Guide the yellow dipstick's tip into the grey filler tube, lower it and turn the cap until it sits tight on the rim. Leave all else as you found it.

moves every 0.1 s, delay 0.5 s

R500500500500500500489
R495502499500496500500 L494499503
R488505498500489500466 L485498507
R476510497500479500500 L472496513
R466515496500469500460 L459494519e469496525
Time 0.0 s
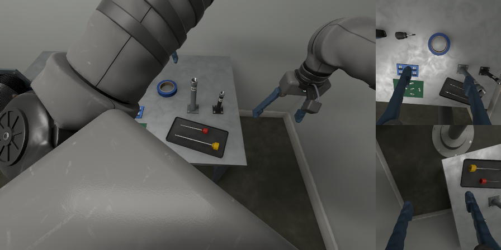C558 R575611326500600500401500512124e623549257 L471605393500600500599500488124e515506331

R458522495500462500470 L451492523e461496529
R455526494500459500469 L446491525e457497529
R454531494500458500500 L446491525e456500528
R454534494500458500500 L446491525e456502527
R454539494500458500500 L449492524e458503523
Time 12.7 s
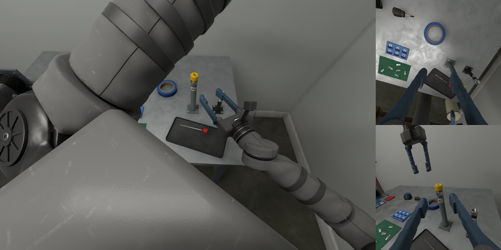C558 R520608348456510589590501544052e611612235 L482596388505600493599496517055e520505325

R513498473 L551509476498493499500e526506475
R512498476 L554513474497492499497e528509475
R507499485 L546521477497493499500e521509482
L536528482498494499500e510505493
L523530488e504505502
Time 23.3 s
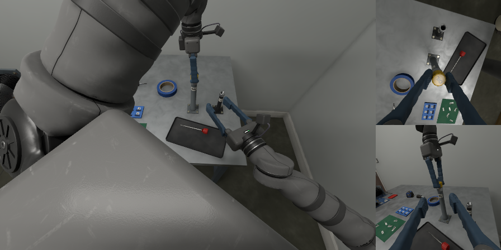C558 R526607337456510589590501545052e617611224 L507613375508599488489489401030e513494320

L500499500506570491500e499499500
L500500500506570491500e498498500
L499500500506569491500e497498501
L500500500505569491500e497498502
L500500500505569491500e496499503
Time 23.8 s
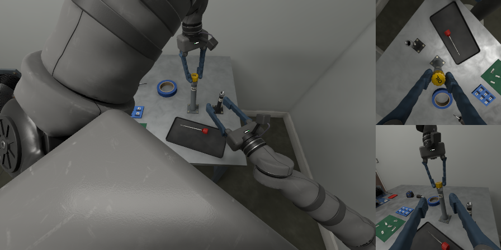C558 R526607337456510589590501545052e617611224 L507613375507599488409501459030e514494320

L500500500504570490500e496499503
L500500500504570490500e496499504
L500500500504570491500e497499503
L500500500505570492500e498499502
L500500500506570492500e499499501
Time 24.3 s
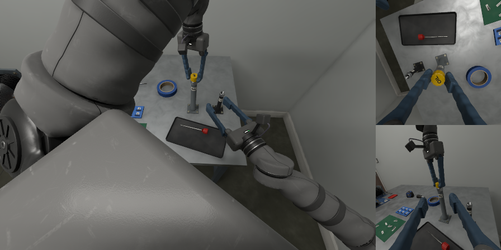C558 R526607337456510589590501545052e617611224 L507613375506599490419511557030e515494319

L500500500506566492514e500500500
L500500500504547494500e500500499
hold
L500499500501509499500
hold
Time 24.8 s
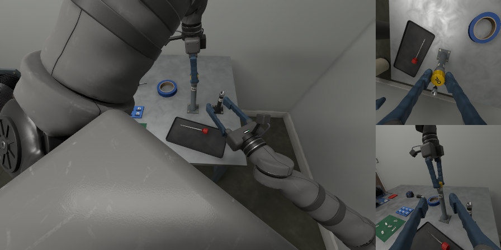C558 R526607337456510589590501545052e617611224 L507614375508599489509511599030e514494320

hold
L500500500500496500500
L500500500499477503500
L499501500497455505500
L500501500495439507500
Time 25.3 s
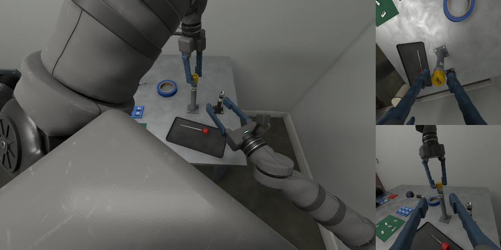C558 R526607337456510589590501545052e617611224 L507613375508599488558505581044e514494321

L500500500495432507500e520517492
L501500500494431508500e510508496
L500500500494431508500e502501499
L500500500494431508500e500500500
L500500500495430508500e499499500
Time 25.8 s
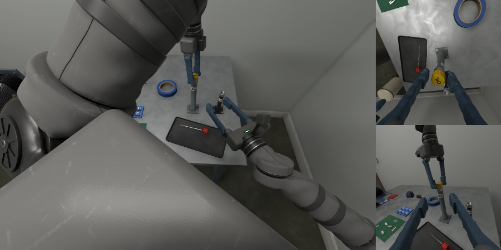C558 R526607337456510589590501545052e617611224 L507613375508599489530508595044e517496319

L500500500495430508500e499499500
L500500500495430508500e499499500
L500500500494431508500e500500501
L500500500494431508500e500500501
L500500500494431508500e500500501
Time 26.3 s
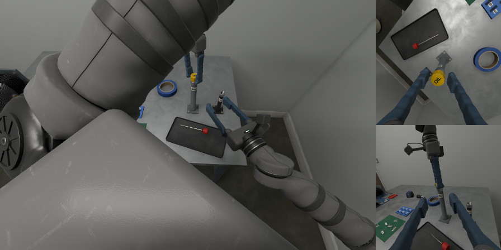C558 R526607337456510589590501545052e617611224 L507614375508599489442514580044e522500317

L500500501494430508500e499500500
L500500500494430508500e499499500
L500500500495430508500e499499500
L500500500495431508500e501501499
L500500500494431508500e503502499
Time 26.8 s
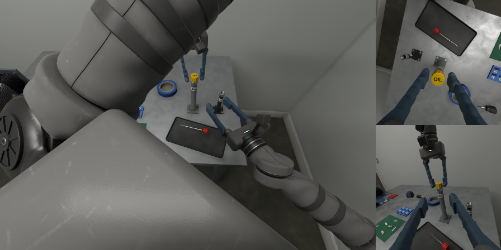C558 R526607337456510589590501545052e617611224 L507613375508599489402505479044e522500317

L500500500494431508500e502503500
L500500500494430508500e500501500
L500500500494430508500e499499500
L500500500494430508500e499499501
L500500500494431508500e499499501
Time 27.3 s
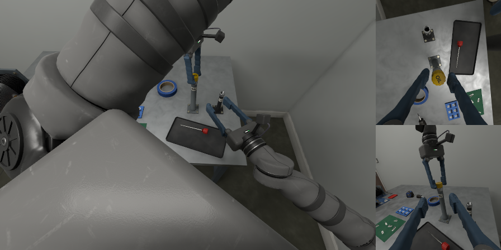C558 R526607337456510589590501545052e617611224 L507613375508599489468492406044e522500317

L500500500494431508500e499499500
L500500500495431508500e499499500
L500500500495430508500e500500500
L500500500495430508500e500500500
L500500500495434507460e501501500
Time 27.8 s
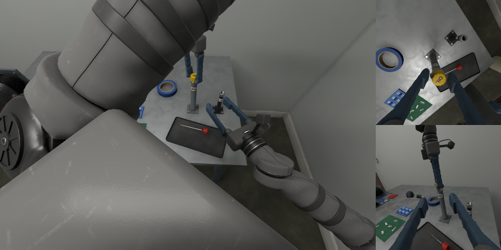C558 R526607337456510589590501545052e617611224 L507613375508599489565486426044e522500317

L500500500496451505460e499500501
L500500500498472503460e498498501
L500500500499488501463
hold
hold
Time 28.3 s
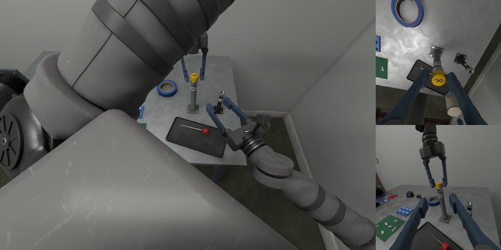C558 R526607337456510589590501545052e617611224 L507613375508599489598494519044e522500317

hold
hold
hold
L500500500501522498500e500500501
L500500500503543496500e491493504
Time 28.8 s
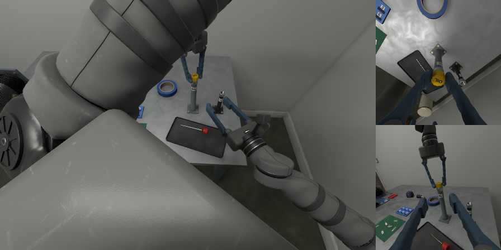C558 R526607337456510589590501545052e617611224 L507614375509599489586498552029e521500317

L500500500505560493500e481484508
L500500500506564491500e472478511
L500500500505565491500e476482510
L500499500505565491500e485490507
L500499500505565491500e493495504
L500499500504565491500e495498503
L499499500504565492500e497499503
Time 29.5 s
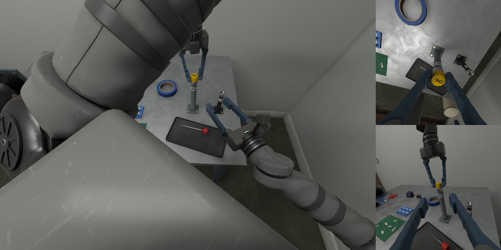C558 R526607337456510589590501545052e617611224 L507614375507599489600494505030e519498318

L499499500504565492500e497499502
L499499500505565492500e498499501
L499499500505565492500e499499501
L499499500505566492500e500500500
L499499500506566492500e500500499
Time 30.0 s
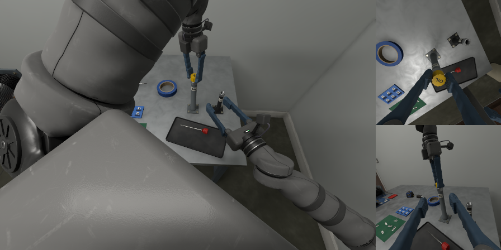C558 R526607337456510589590501545052e617611224 L507614375507599489560487421030e514494320

L499499500506566492500e501500498
L499500500506565492500e501499498
L499500500506565493500e500499498
L499500500506565492500e499498499
L500499500506565492500e499498499
